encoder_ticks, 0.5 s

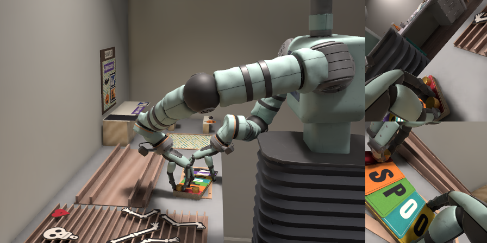R joints 25 15 -59 113 29 -123 115, 358 -21 10, 2 0 -100, 99 -16 2, 80, tips 14 -7 104, 18 86 105, 4 86 106. L joints 80 30 -97 69 152 -103 -102, 413 108 30, -1 -1 -100, 100 -4 -1, 17, tips 13 -22 105, 21 -51 106, 5 -52 105. Torso joints 282. Base. Camera 317 1202 505, 8 -97 -25, -100 -9 2
2329,2214,1379,3334,2382,648,3361,80,14,-7,104,18,86,105,4,86,106,2961,2386,947,2836,3776,873,887,17,13,-22,105,21,-51,106,5,-52,105,282,0,0,2048

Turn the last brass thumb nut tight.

2329,2213,1379,3333,2381,648,3362,65,15,10,107,17,71,108,4,83,105,2959,2386,948,2835,3771,875,884,0,16,-55,91,17,-36,99,4,-36,97,281,0,0,2048
